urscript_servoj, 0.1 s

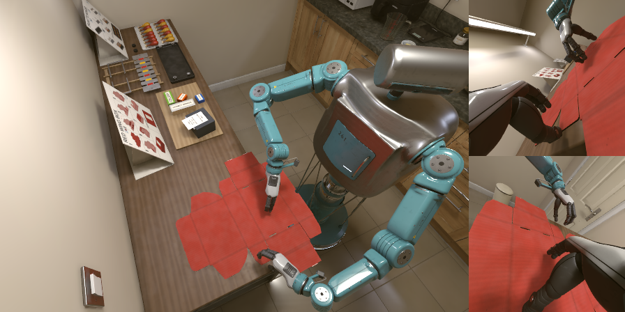R joints 70 33 -89 109 45 -54 37, 441 -33 917, -1 -1 -100, 68 73 -1, 96, tips 15 -12 123, 21 106 124, 4 107 125. L joints 46 25 -28 50 110 -63 -100, 603 177 922, 35 -48 -80, -17 81 -56, 43, tips 15 -17 124, 21 -75 125, 4 -75 125. Torso joints 365. Base. Camera 790 285 1897, -26 -49 -83, -88 48 -1
servoj([1.2145, 0.5771, -1.5547, 1.8993, 0.7779, -0.9409, 0.6528]) # right
rq_move(0) # right
set_thumb([0.015, -0.012, 0.123]) # right
set_index([0.021, 0.106, 0.124]) # right
set_middle([0.004, 0.107, 0.125]) # right
servoj([0.8103, 0.4395, -0.4811, 0.8718, 1.9122, -1.1000, -1.7371]) # left
rq_move(142) # left
set_thumb([0.015, -0.017, 0.124]) # left
set_index([0.021, -0.075, 0.125]) # left
set_middle([0.004, -0.075, 0.125]) # left
set_torso([0.365])
set_base([0.000, 0.000, 0.0000])

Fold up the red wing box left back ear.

servoj([1.1721, 0.5732, -1.5655, 1.8756, 0.7348, -0.9077, 0.6537]) # right
set_middle([0.004, 0.106, 0.125]) # right
servoj([0.8248, 0.4163, -0.4767, 0.7992, 1.9143, -1.1235, -1.8009]) # left
rq_move(136) # left
set_index([0.021, -0.077, 0.125]) # left
set_middle([0.004, -0.077, 0.125]) # left
set_base([0.000, 0.000, 0.0001])
